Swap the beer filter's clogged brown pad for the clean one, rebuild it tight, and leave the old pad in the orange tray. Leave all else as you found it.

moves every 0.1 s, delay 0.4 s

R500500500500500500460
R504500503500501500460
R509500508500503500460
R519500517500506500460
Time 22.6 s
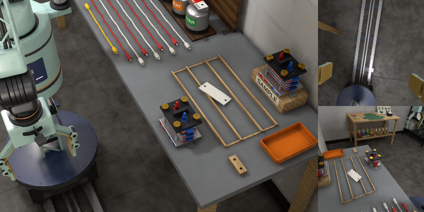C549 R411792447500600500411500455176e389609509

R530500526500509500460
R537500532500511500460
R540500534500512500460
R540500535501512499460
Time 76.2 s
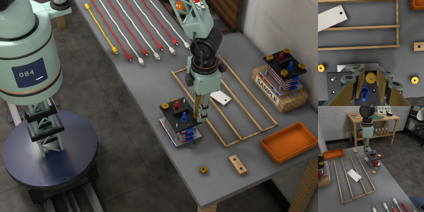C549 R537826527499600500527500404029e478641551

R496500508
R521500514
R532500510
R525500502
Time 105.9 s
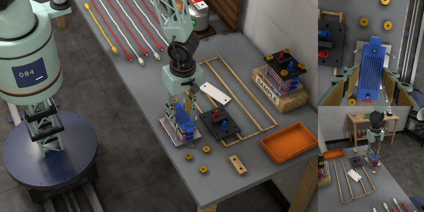C549 R518834532500600500410500456056e477640550

R511461518500478501500
R519478530500476501500
R524492539500475501500
R528505545500477501500
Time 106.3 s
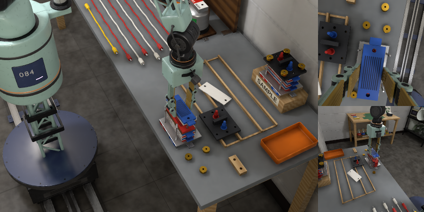C549 R518821532501600500413500452056e469630553

R529513546501478500500
R529517547501480500500
R529517547501480499500
R529517548501480499500
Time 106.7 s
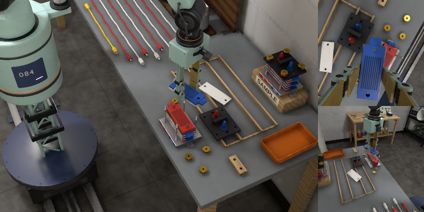C549 R525809544500600499434500425057e467624564

R528517546501480499500
R528517546502480499500
R529517547502480499500
R529517547501480498500
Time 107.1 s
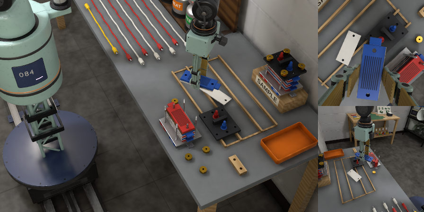C549 R538816563499600499460498408057e477631577

R529517547501479498500
R528519546501479499500
R527521544502480499500
R523529539502479498500
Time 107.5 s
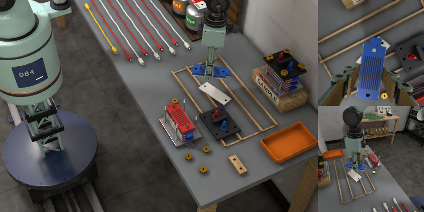C549 R550823583498600499488499401057e486639590

R518534530502479498500
R511532517501483498500
R505524506501489498500
R501512500
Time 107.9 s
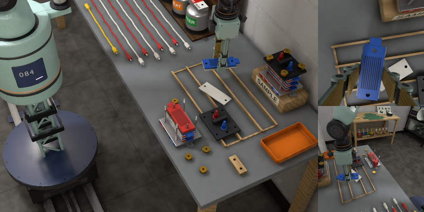C549 R561831602498600499519499402057e494650603

R500504499501499498500
R500500499501500499500
hold
hold
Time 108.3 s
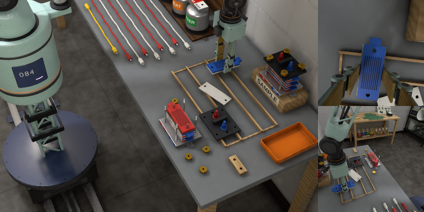C549 R567843611499600499543500410057e501661609

R500505499
R500511499
R500514499
R500512500
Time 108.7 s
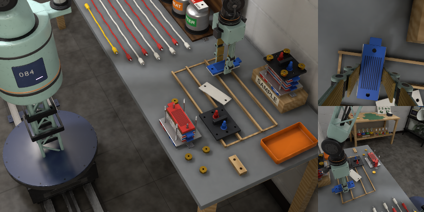C549 R567844611500600500544500410057e501662608

R500506500
hold
R500500500
hold
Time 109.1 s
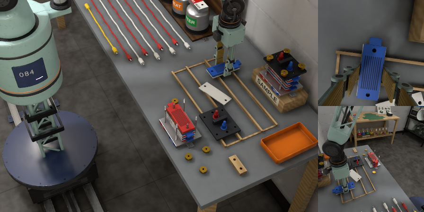C549 R567848610500600500544500410057e502664608

R500500500500499500509
hold
hold
hold
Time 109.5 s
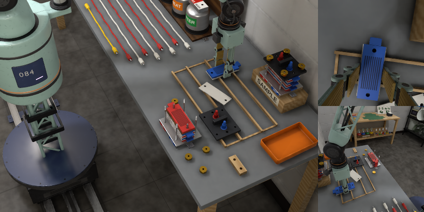C549 R567850610500600500544500410057e503666608

R500499500
R500492500
R500483499500502500500
R498470496500508500500
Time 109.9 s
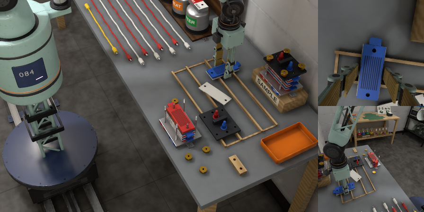C549 R567850610500600500544500410066e503666608

R494462491500515500500
R487462480500520500500
R481469469500522501500
R476479460500522502500
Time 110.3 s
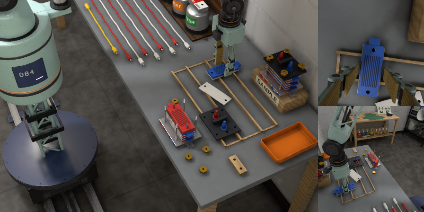C549 R567845610500600500542500409066e502663608

R473485456500521502500
R472487455500521501500
R472488455500521501500
R472488454500521501500
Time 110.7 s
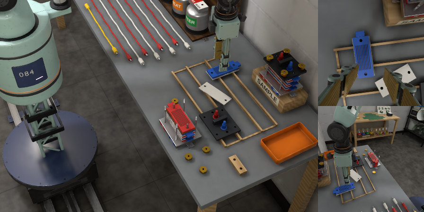C549 R561830600501600500514500401066e494649602

R472488454499520502500
R472488454499520502500
R472488455499521502500
R472488454499521501500
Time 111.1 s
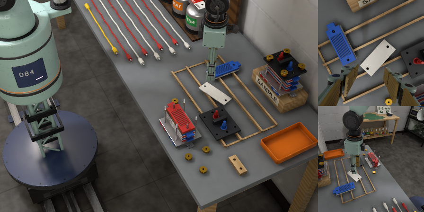C549 R549824581502600501483501401066e487640589

R472488454499521501500
R472488455499521502500
R473489455499520502500
R473494457499521502500
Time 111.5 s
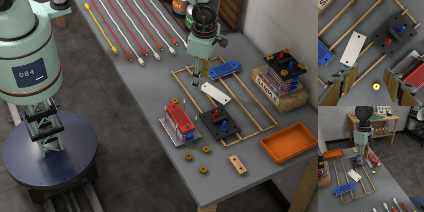C549 R537819562501600501454501411066e479633576

R476501460499522501500
R483515470499522501500
R488528482499520501500
R495538491499513501500
